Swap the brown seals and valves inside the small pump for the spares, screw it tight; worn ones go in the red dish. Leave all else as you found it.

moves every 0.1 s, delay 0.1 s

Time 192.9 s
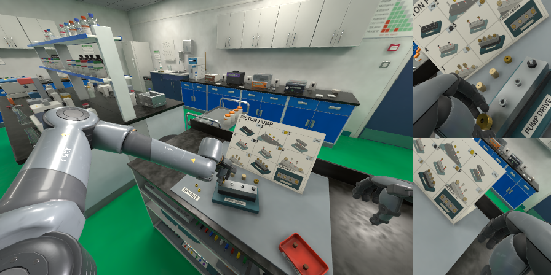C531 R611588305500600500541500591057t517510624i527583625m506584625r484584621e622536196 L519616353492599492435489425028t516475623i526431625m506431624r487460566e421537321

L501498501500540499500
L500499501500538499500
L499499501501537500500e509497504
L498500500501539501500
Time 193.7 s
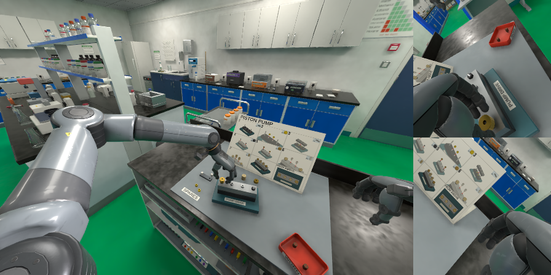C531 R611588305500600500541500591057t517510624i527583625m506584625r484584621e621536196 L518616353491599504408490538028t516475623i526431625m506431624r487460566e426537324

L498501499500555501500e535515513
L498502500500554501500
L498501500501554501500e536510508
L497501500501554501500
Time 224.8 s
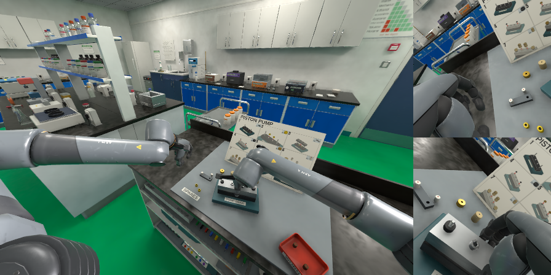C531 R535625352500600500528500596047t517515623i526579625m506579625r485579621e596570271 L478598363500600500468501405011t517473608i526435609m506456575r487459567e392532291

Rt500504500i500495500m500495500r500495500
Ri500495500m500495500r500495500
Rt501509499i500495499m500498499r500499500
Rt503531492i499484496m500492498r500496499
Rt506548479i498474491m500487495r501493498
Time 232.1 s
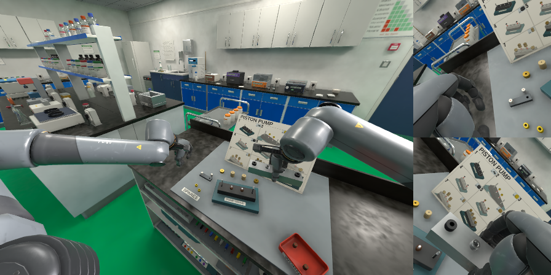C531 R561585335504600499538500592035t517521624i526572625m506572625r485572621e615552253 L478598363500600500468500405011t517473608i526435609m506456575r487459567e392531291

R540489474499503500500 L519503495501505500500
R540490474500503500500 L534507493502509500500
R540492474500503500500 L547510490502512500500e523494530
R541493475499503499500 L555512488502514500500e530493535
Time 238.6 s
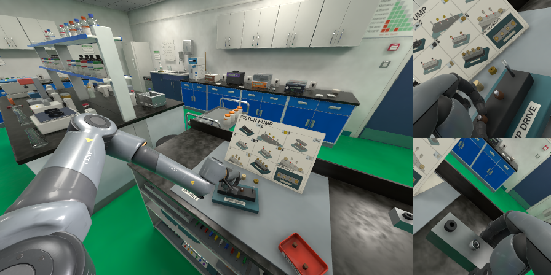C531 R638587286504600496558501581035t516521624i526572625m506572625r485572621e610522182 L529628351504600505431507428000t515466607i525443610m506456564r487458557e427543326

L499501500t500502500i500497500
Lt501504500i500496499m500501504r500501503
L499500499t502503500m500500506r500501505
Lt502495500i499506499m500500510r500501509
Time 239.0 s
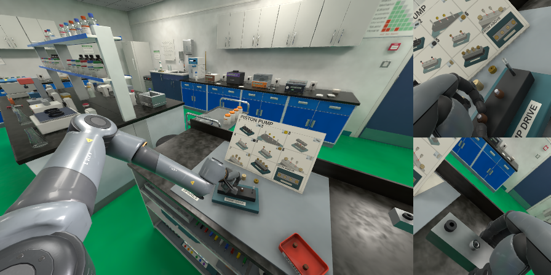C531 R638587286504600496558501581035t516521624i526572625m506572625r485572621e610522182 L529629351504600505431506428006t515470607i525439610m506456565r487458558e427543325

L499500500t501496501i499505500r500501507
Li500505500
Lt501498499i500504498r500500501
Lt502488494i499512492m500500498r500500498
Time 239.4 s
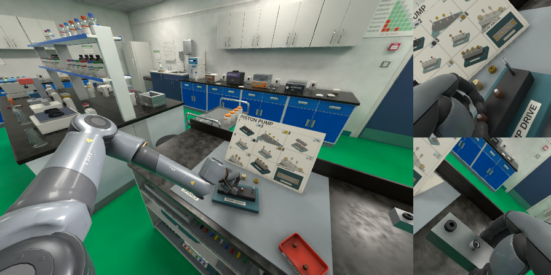C531 R638587286504600496558501581035t516521624i526572625m506572625r485572621e610522182 L529629351504600505431507428002t517468608i525442610m506456575r487460567e427543325

Lt504480488i499519486m500500497r500500497
Lt504478486i498521484m500500497r500500497
Lt505477487i498521485m500500497r500500497
Lm500500497r500500497
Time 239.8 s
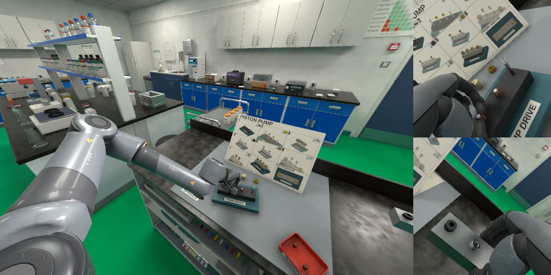C531 R638587286504600496558501581035t516521624i526572625m506572625r485572621e609522182 L529629351504600505431506428000t515465606i525445608m506456572r487460564e427543325

Lm500500497r500500497
Lm500500497r500500497
hold
Lm500500497r500499497
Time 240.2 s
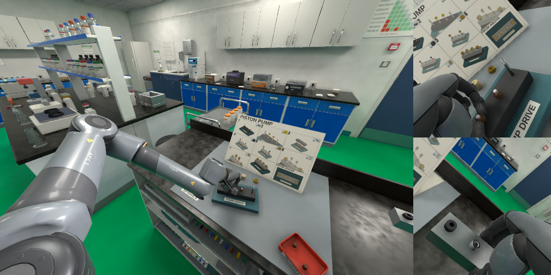C531 R638587286504600496558501581035t516521624i526572625m506572625r485572621e609522182 L529629351504600505431506428000t513464606i525445608m506456568r487460560e427543325

hold
Lt509478487m500500497
Rt508553472r500493499 Lm500499498r500499499
L499497500
L500496500
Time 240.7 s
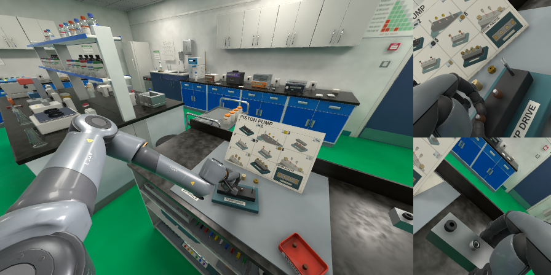C531 R638587286504600496558501581035t516521624i526572625m506572625r485572621e609522182 L529629351504600505431506428000t513464606i525445608m506456564r487459557e427543325

L500494500
L499493500
L499492500t510478486r500499500
L499490500
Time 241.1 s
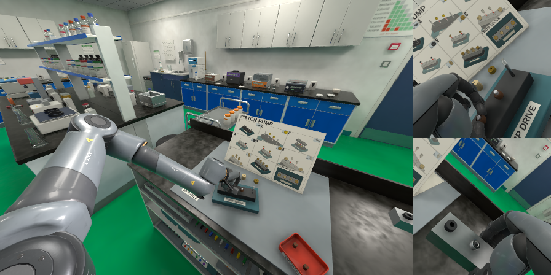C531 R638587286504600496558501581035t516521624i526572625m506573625r485573621e609522182 L529628351504600504431506428000t513464607i525445608m506455564r487458557e427543325

L499490500
L499492500
L500491500
Le500495499
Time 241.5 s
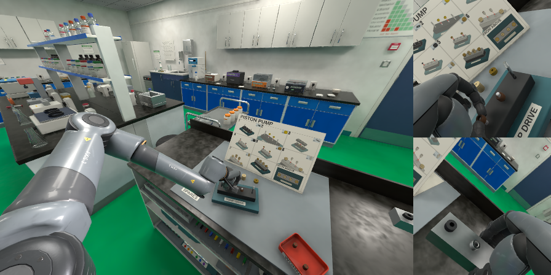C531 R638587286504600496558501581035t516521624i526572625m506573625r485573621e609522182 L529627351504600505431506428000t513464607i525445608m506455564r486457557e426542325

L499494499
hold
L499500500t511481489i499518487
L499499502t510484491i499516489
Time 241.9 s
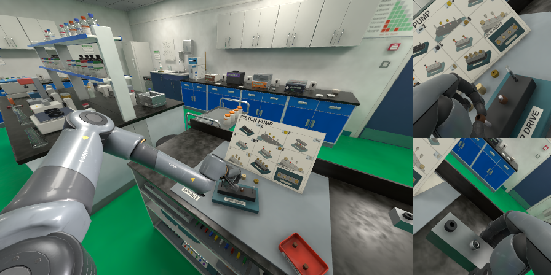C531 R638587286504600496558501581035t516521624i526572625m506573625r485573621e610522182 L529625351504600505431507428000t513464606i525445608m506455564r486457557e426540325

L499498501t510485492i499514491
L499497500t509486492
L499497499t508487493i499513492
L499497500t506487494i499513492
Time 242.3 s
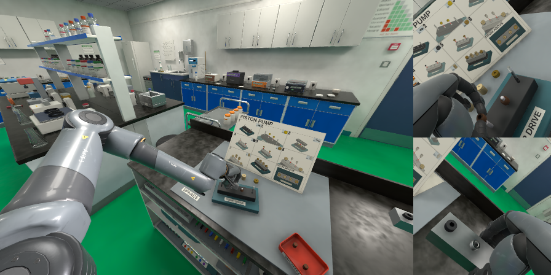C531 R638587286504600496558501581035t516521624i526572625m506573625r485573621e610522182 L529624352504600505431506428000t517465607i525444609m506455564r486457557e426540325

L499499500t505487494
Lt504488494i499512492
hold
hold
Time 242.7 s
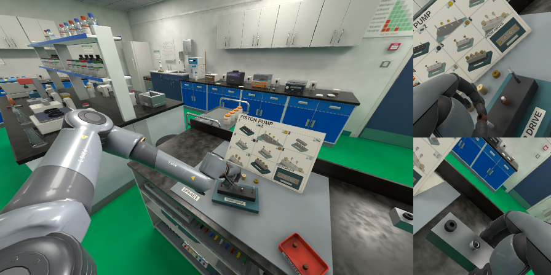C531 R638587286504600496558501581035t516521624i526572625m506573625r485573621e610522182 L529624352504600505431506428000t518466607i525444609m506455564r486457557e426540325

L500491499t504489495i499511493
L500481499t504490496i499510494e499489497
L502476497500503499500t503491497i499509495e497483495
L506478491500507499500t503492497
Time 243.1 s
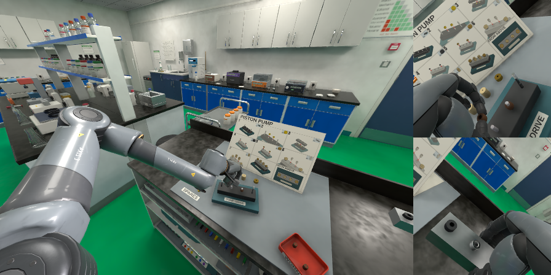C531 R638587286504600496559501581035t516521624i526572625m506573625r485573621e610522182 L530619351504600505431507428000t518466607i525444609m506455564r486457557e426538324

Rt509553472i497469488r499493499 L515481480500512500500i499508495
Rr499493499 L525486467500517500500
Rr499493499 L532492458500519500500
Rr499493499 L536497454500520500500e527495508
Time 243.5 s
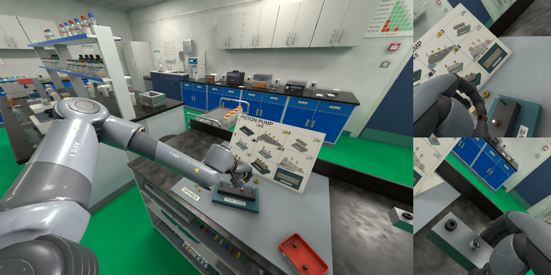C531 R638587286504600496558501581035t517521624i526572625m506572625r485572621e610522182 L537612341506600504418507444001t518467607i525444609m506455564r486457557e428532323

Rr499493499 L537502451500520500500e533497509
Rr499493499 L536505452500519500500t503492497e534501509
Rr499493498 L536508453500520499500e537505508
Rr499493498 L536510453500520499500e540506506
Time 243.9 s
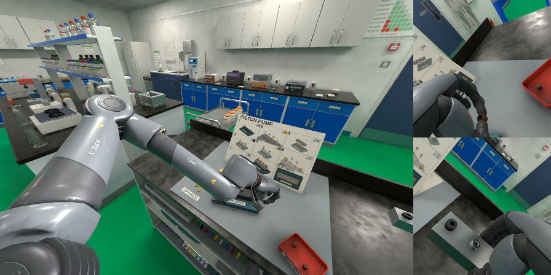C531 R638588286504600496559501581035t517521624i526572625m506572625r485572621e610522182 L553613319506600502404506471001t518467607i525444609m506455564r486457557e441532327

Rr499493499 L535514453500520500500
Rt507553472m500481492r499494499 L534517454500520500500
Rr499494499 L531521457499519499500
Rr499493499 L527525462499519499500
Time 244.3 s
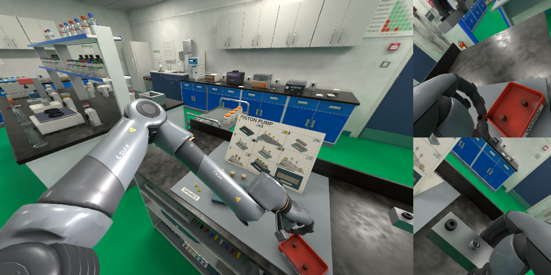C531 R638587286504600496558501581035t518521624i526572625m506572625r485572621e610522182 L568620299506600500400506502001t518467608i525444609m506455564r486457557e460535329

Rr499493499 L520525473500519499500
Rr499493499 L513523484500519499500
Rr499493499 L506517492500515499500t502492496i500507496
Rr499493499 L502512497500509499500
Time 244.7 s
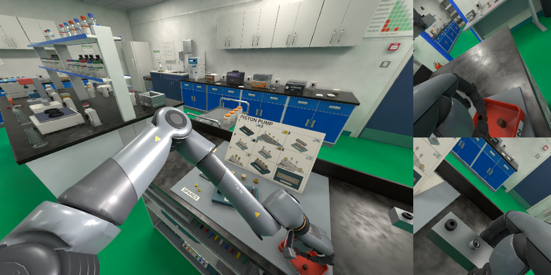C531 R638587286504600496559501581035t518521624i526572625m506572625r485572621e609522182 L576631288506600498405506529001t518467608i525444609m506455564r486457557e476539326

Rr499493498 L500506500500504499500
Rr499492498 L498501500
Rr499493499
Rr499494499 L499499500
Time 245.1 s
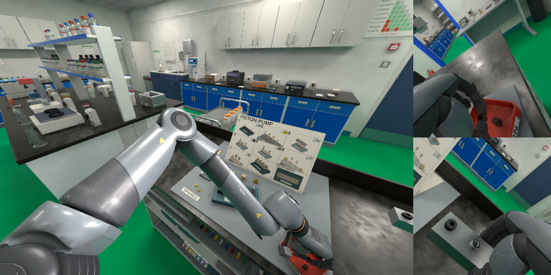C531 R638587286504600496558501581035t518521624i526572625m506572625r485571621e610522182 L576633288507600497407507535001t518467607i525444609m506455564r486457557e479539325

Rt506553472r499493499 L499500499500501500500
Rr499493499 L498501500500509500500
Rr499493499 L497502501500516500500
Rr499492498 L498505502500512500500
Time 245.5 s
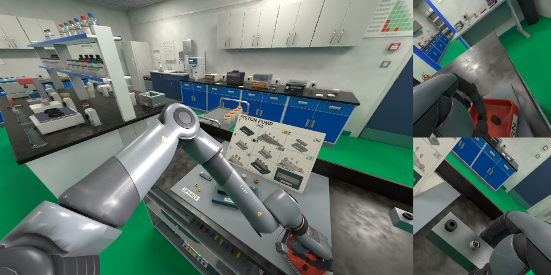C531 R638587286504600496558501581035t516521624i526572625m506572625r485572621e610522182 L576634287506600497409507540001t518467607i525444609m506455564r486457557e481536324

Rr499492498 L499510501
Rr499492498 L499512500500501500500
Rr499493498 L498511500
Rr499493499 L498508500
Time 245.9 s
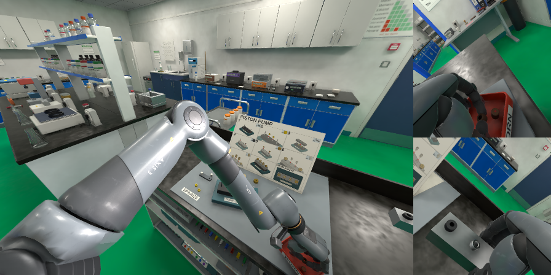C531 R638587286504600496558501581035t516521624i526572625m506572625r485572621e610522182 L575639288505600496414507550001t518467607i525444609m506455564r486457557e486533320

Rr499493499 L499505500t501494498i499506497
Rr499493499 L500503500t500498499i500502499
Rr499492498 Lt500501500i500499500
Rr499492498 Lt501501500i500499500
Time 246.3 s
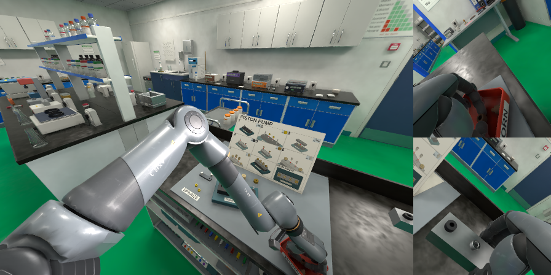C531 R638587286504600496558501581035t516521624i526572625m506572625r485573621e610522182 L575641288506600496414507550002t517468607i525443609m506455564r486457557e486536321

Rr499493499 Lt501502500i500498500
Rr499493499 Lt500502500i500498500
Rr499493499 Lt500503500i500498500
Rr499492498 Lt500502500i500498500m500500501
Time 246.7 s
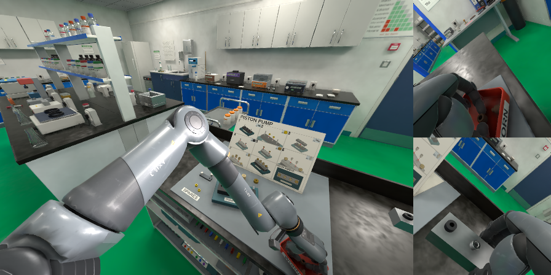C531 R638587286504600496558501581035t516521624i526572625m506572625r485573621e610522182 L575641288506600496414507550006t518470607i525441610m506455564r486457557e486536321

Rt508553473r499492498 L499499499t500499500i500497499m500501505r500502504
Rr499493499 L499493499m500500506r500503506
Rr499493499 L499484500m500500506r500502507
Rr499493499 L498472502500496500500m500500506r500500505
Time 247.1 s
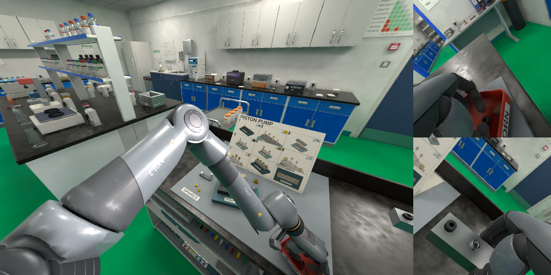C531 R638587286504600496558501581035t516521624i526572625m506572625r485573621e610522182 L575639288506600496414507550007t518470607i525438609m506456569r487460562e486535321

Rr499493499 L495463505500491500500t500502500i500498500r500500504
Rr499493499 L488461517500484500500t499504500i500497500m500500503
Rr499493499 L480464530500477500500e451493514
Rr499492498 L473472539500472500500t500502500e445502515
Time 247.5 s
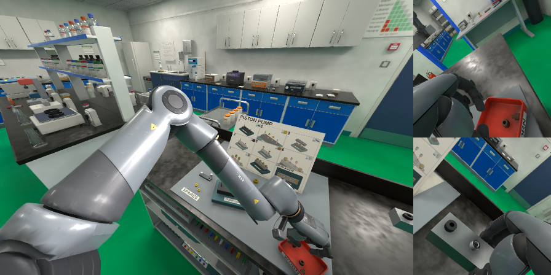C531 R638588286504600496558501581035t516521624i526572625m506572625r485573621e609522182 L572624294506600498406506533010t517472607i526435609m506456574r487460566e477526322

Rr499492498 L469479545500471500500e446506511
Rr499493499 L469484547499471500500e451507506
Rr499493499 L468489548499470501500e457506502
Rr499493499 L468493549500470501500e463506500
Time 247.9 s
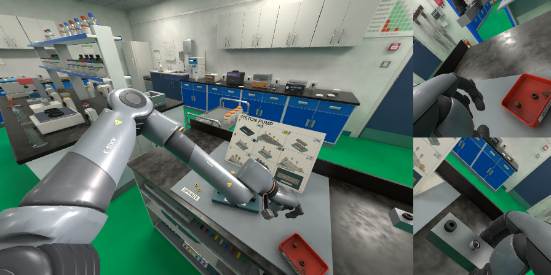C531 R638587286504600496558501581035t516521624i526572625m506572625r485572621e610522182 L562615311507600500400507495012t517473607i526435609m506456575r487460566e454528327

Rt509553472r499493499 L467496549501470500500e469505498
Rr499493499 L468499548501471500500
Rr499493499 L469502548500471501500
Rr499493499 L473506540500475501500
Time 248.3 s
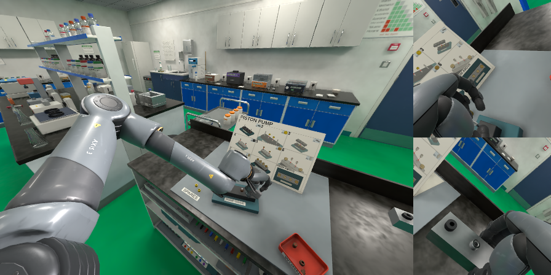C531 R638588286504600496558501581035t517521624i526572625m506572625r485572621e610522182 L547613336506600504416507447012t517473607i526435609m506456575r487460566e439531326

Rr499493499 L479509530500481500500
Rr499493499 L488514518501489500500
Rt507553472r499493498 L495518507501495501500
Rr499493498 L498518500e505508503
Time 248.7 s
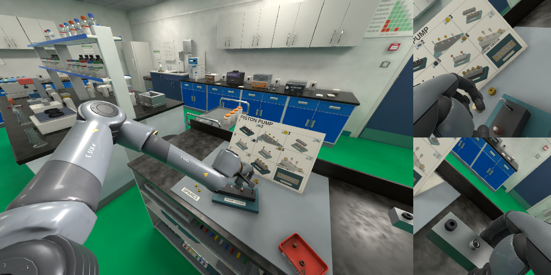C531 R638588286504600496558501581035t517521624i526572625m506572625r485572621e610522182 L540618348505600505431507427012t517473607i526435609m506456575r487460566e435535327

Rr499493499 L499513499e504505502
Rr499494499 L500507500
Rr499493499
Rr499493499 L499500499
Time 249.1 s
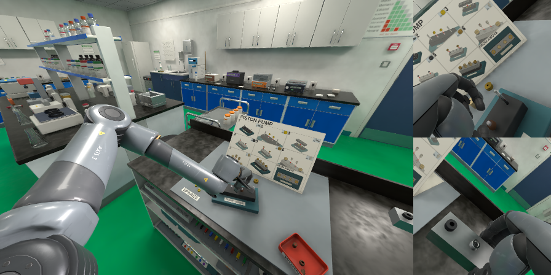C531 R638587286504600496558501581035t517521624i526572625m506572625r485572621e610522182 L540623348504600505432507427012t517473607i526435609m506456575r487460567e437538328

Rr499493499
Rr499493499
Rr499493498 L499503499
Rr499493498 L499508499500501499500
Rr499493499 L499511500
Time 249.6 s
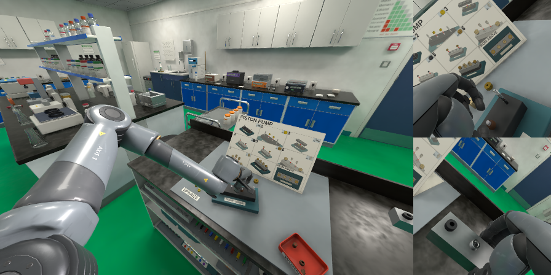C531 R638587286504600496558501581035t517521624i526572625m506572625r485572621e610522182 L540624348504600505432507427012t517473607i526435609m506456575r487460567e437538328

Rr499494499 L499512500t500499500i500501500
Rr499493499 L499510500t500495500i500505500
Rr499493499 L499507500
Rr499493499 Li500505500
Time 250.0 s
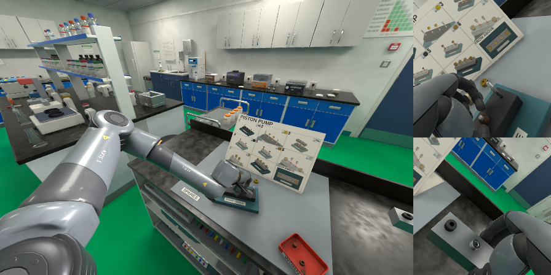C531 R638587286504600496558501581035t517521624i526572625m506572625r485572621e610522182 L540628348505600505431507428011t517473607i526435609m506456575r487460567e437542328

Rr499493499 L499500499i500505500
Rr499493499 Lt500499500i500505500
Rr499493498 Lt500498500i500499500
Rr499493498 Lt500499499i500503498
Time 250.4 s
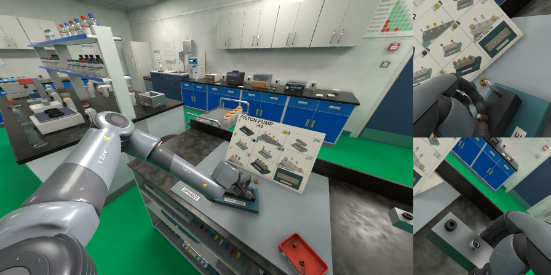C531 R638587286504600496558501581035t517521624i526572625m506572625r485572621e610522182 L540629348505600505431507428003t517468607i525442609m506456575r487460566e437543329

Rr499493499 Lt501490495i499511493m500500498r500500498
Rr499494499 Lt503484492i499517489m500500497r500500497
Rr499493499 Lt503484492i499517489m500500497r500500497
Rr499493499 Lt503486494i499515491m500500497r500500497
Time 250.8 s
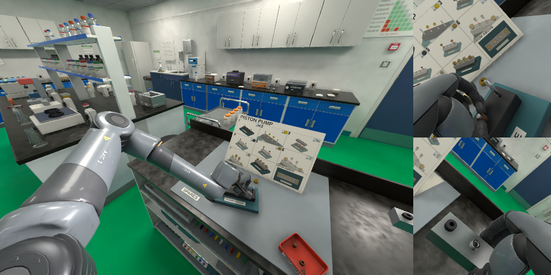C531 R638587286504600496558501581035t517521624i526572625m506572625r485572621e610522182 L540629348505600505431507428001t517467606i525442608m506456573r487460565e437543329

Rr499493499 Lt503484492i498517489m500500497r500500497
Rr499493499 Lt504482490i499519487m500500497r500500497
Rr499493499 Lt504480489i498520485m500500497r500500497
Rr499493499 Lt505479488i498521484m500500497
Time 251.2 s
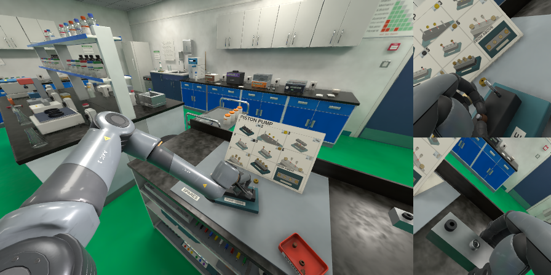C531 R638587286504600496558501581035t517521624i526572625m506572625r485572621e610522182 L540629348505600505431507428001t516467607i525443609m506456569r487460561e437543329

Rr499493498 Lm500500497r500499498
Rr499493498 L499498500m500500497r500499498
Rr499493499 L499496500
Rr499494499 L499494500
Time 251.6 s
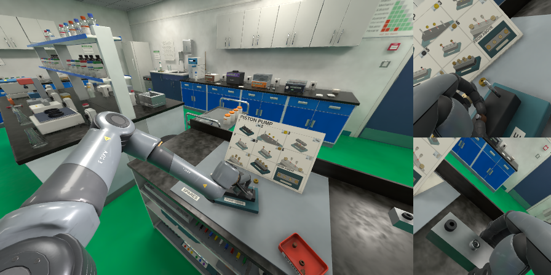C531 R638587286504600496558501581035t517521624i526572625m506572625r485572621e609522182 L540629348505600505431507428000t515465606i525443608m506456565r487459558e437543329

Rr499493499 L499492500m500499499r500499499
Rr499493499 L499490500
Rr499493499 L499488500
Rr499493499 L499487500
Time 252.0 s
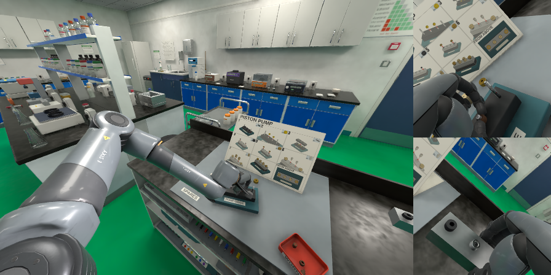C531 R638588286504600496558501581035t517521624i526572625m506572625r485572621e609522181 L540629347505600505431507428000t515465607i525444609m506455564r487458557e437542328

Rr499493499 L498499499
Rr499493498
Rr499493498
Ri498469489r499493499
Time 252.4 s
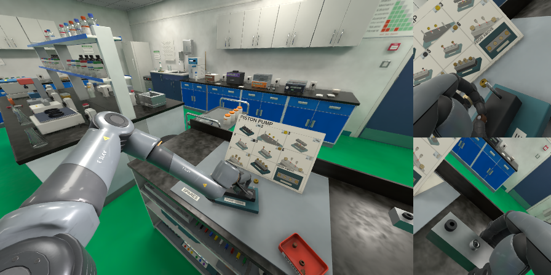C531 R638587286504600496559501581035t517521624i526572625m506572625r485572621e610522182 L540628348505600505431508428000t514464606i525443609m506455563r487458557e437543329

Rr499494499
Rr499493499
Rt507552473r499493499 L498500500t505487494i499515490
Rr499493499 Lt501497499i499504498
Rr499493499 Lt500501500i500499500
Rr499493499 Lt500502500i500499500
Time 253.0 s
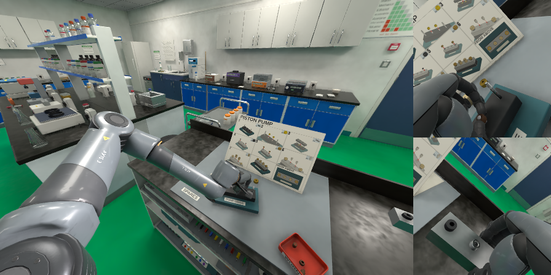C531 R638588286504600496558501581035t517521624i526572625m506572625r485572621e610522182 L540628348505600505431507428000t514465606i525443609m506455563r487458557e437543329

Rr499493499 Lt500502500i500498500
Rr499493498 L499500500t500503500i500498499
Rr499493498 Lt501506501i501494499m500501503r500501502
Rr499493499 Lt502505501m500500506r500501505
Rr499494499 Lt502502501m500500506r500501505
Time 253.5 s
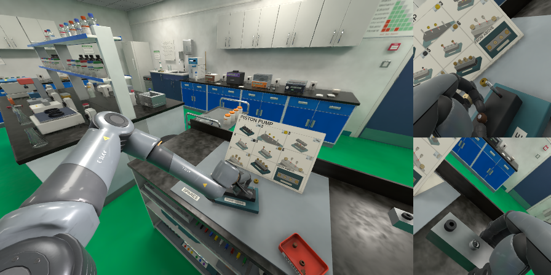C531 R638587286504600496558501581035t517521624i526572625m506572625r485572621e610522182 L540629348505600505431507428006t514469606i525439609m506455564r487458557e437543328

Rr499493499 Lt502500501m500500506r500501506
Rr499493499 Lm500501505r500501505
Rr499493499 Li500501500m500501504
Rr499493499 L499500500r500500502
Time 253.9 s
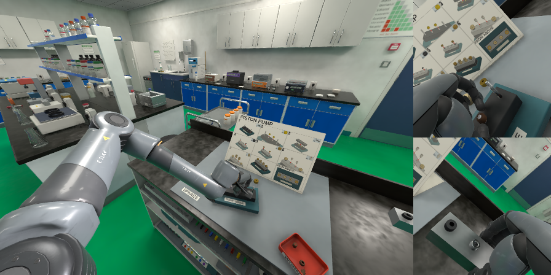C531 R638587286504600496558501581035t517521624i526572625m506572625r485572621e610522182 L540629348505600505431507428009t517471608i526435609m506456573r487460565e437543329

Rr499493499
Rr499493498 Lm500500501
Rr499493498
Rr499493499
Rr499494499
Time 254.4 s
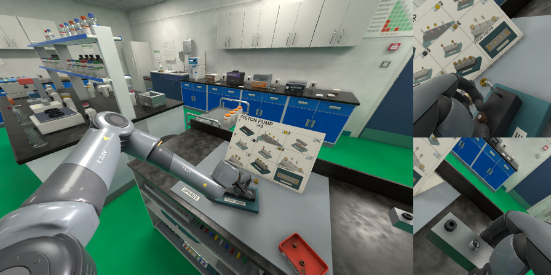C531 R638587286504600496558501581035t517521624i526572625m506572625r485572621e610522182 L540629348505600505431507428009t517471608i526436609m506456575r487460566e437543329

Rr499494499
Rr499493499
Rr499493499
Rr499493499 Lt501497500i500503500
Rr499493499 Lt500496500i499504500
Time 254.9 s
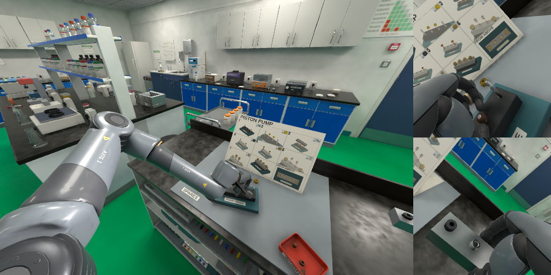C531 R638587286504600496558501581035t517521624i526572625m506572625r485572621e610522182 L540629348505600505431507428009t517471608i525436609m506456575r487460566e437543329

Rr499493499 Lt500496500i499504500
Rr499493499 Li500505500
Rt506552473r499493498 Lt500502500i499505500
Rr499493498 L499500500t500501499i500501500
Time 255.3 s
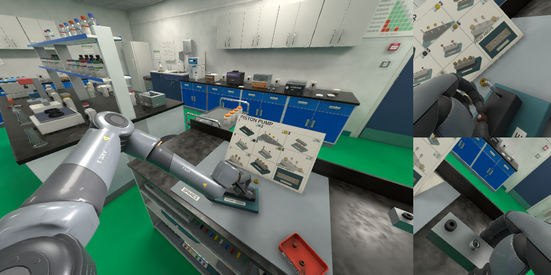C531 R638587286504600496558501581035t517521624i526572625m506572625r485572621e610522182 L540629348505600505431507428002t517468608i525442609m506456575r487460566e437543329

Rr499493498 Lt501491495i499509494m500500498r500500499
Rr499493499 Lt503482491i499515489m500500497r500500497
Rr499493499 Lm500500497
Rr499493499 Lt503484493i499516491m500500497r500500497
